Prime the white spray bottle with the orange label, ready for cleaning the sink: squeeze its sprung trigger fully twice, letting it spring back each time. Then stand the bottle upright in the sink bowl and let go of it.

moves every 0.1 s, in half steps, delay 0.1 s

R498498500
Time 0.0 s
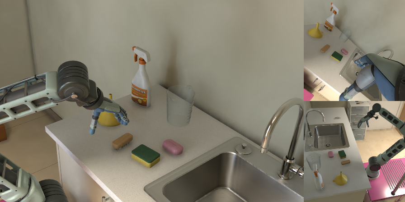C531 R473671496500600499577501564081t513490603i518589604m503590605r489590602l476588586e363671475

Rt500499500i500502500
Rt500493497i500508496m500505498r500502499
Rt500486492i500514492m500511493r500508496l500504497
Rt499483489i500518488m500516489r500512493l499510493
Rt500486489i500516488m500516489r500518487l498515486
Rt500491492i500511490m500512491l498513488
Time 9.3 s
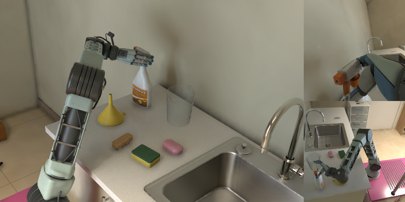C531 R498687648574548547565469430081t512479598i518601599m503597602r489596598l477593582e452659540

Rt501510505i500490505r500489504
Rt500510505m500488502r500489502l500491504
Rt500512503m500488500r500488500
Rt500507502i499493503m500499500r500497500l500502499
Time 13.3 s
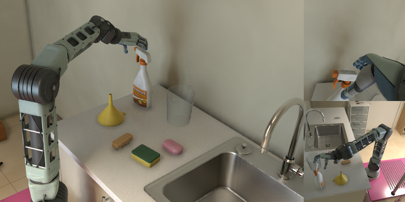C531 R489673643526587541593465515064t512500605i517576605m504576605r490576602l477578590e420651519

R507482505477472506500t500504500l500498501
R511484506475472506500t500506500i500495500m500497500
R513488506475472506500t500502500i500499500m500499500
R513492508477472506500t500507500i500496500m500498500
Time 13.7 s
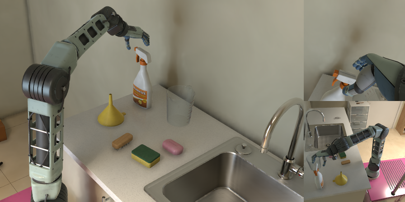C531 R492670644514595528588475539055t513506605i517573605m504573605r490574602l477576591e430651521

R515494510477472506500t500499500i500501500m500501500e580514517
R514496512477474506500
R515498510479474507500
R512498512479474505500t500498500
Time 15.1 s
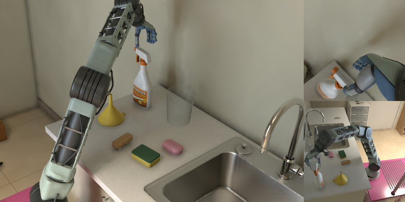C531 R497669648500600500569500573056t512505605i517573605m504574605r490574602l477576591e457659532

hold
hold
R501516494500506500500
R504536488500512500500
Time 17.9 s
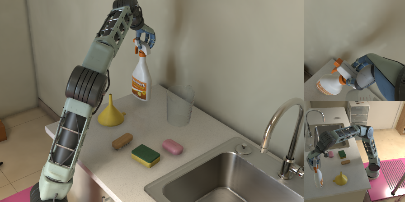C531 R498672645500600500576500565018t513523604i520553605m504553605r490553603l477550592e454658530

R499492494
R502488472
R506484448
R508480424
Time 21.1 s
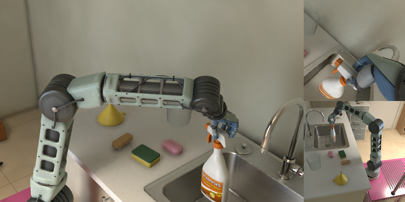C531 R561690508500600500577500564018t513523604i519554605m504554605r490553602l477550592e440652504

R496594501e497500493
R498582502
R498574498
R498562502
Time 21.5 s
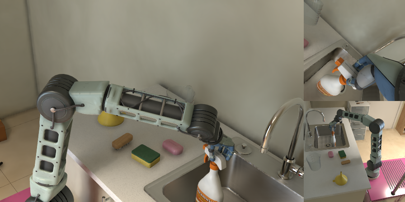C531 R561711508500600500577500564018t513523604i519554605m504554605r490553602l477550592e440652502

R496552501
R496542501
R498534500
R498522500
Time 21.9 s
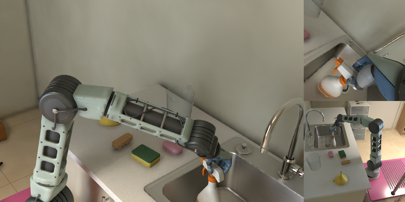C531 R561722508500600500577500564018t513523604i519554605m504554605r490553602l477550592e441653502

R496514499
R496502499
hold
hold
R498502502t500518494i498489496m500496498r501497499
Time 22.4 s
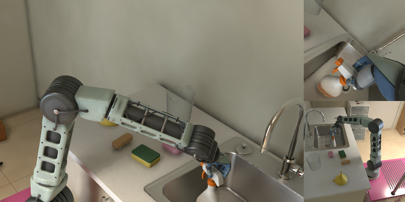C531 R560725508500600500577500564018t513523604i519554605m504554605r490553602l477550592e442653502

Rt501500500i500499500m500499500r500499500
Rt500498500i500502500m500502500r500502500l500502500
Rt500498500i501503500m500503500r500503500l500503500
Rt500498500i501504500m500504500r500505500l500505500
Rt500493500i500508500m500508500r500508500l500509500
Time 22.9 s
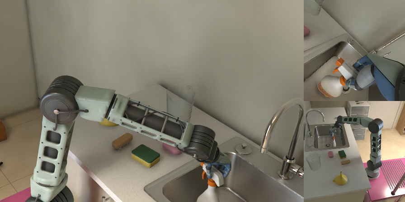C531 R561725508500600500577500564024t513520604i519556605m504556605r490555602l476552592e442653501

Rt500487500i499515500m500515500r500515500l502518500
Ri499512500m500512500l500517500
Rt500493500l501511499
Ri499502500l500505499
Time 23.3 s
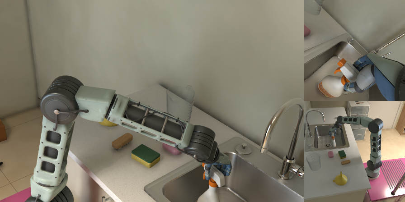C531 R561725508500600500577500564048t513509605i519570606m504569605r490569602l477570592e442653501

hold
hold
R496488499t500493500i500507500m500508500r500508500l500507499
R496470499t500491500i500510500m500510500r500510500l500508498
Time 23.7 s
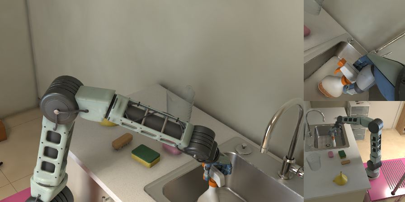C531 R560725508500600500577500564053t513506605i518572606m504572605r490572602l477574591e442653502

R498452500m500509500
R498438500l500503499
R494428497
R489420494
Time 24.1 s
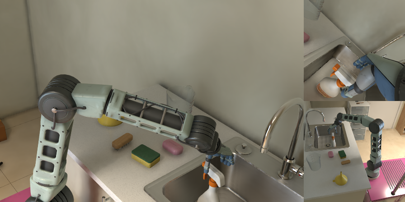C531 R560712507500600500577500564069t513498605i518580606m503580605r490580602l477581589e439652503

R484420489
R478426486
R476434484
R476442484
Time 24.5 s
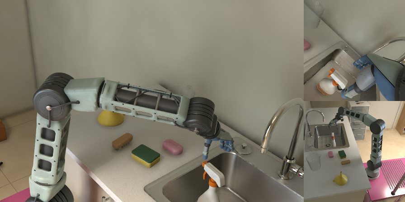C531 R557697505500600500577500564070t513498605i518580606m503580605r490581602l477581589e436652504

R482458487
hold
hold
R498498502
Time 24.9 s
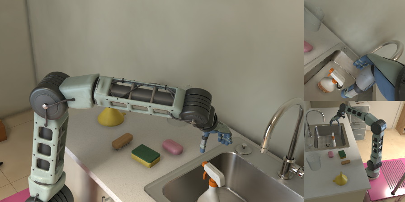C531 R555691503500600500577500564070t513498605i518580606m503580605r490581602l477581589e434651505

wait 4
R498500500
hold
R498498502
hold
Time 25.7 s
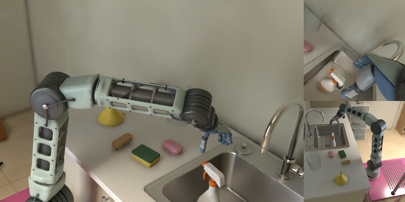C531 R555692503500600500577500564070t513498605i518580606m503580605r490581602l477581589e434651505

hold
hold
hold
hold
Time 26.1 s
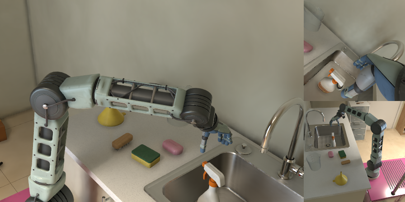C531 R555692503500600500577500564070t513498605i518580606m503580605r490581602l477581589e434651505

hold
hold
hold
hold
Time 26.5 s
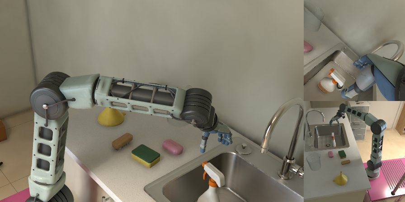C531 R555692503500600500577500564070t513498605i518580606m503580605r490581602l477581589e434651505

done
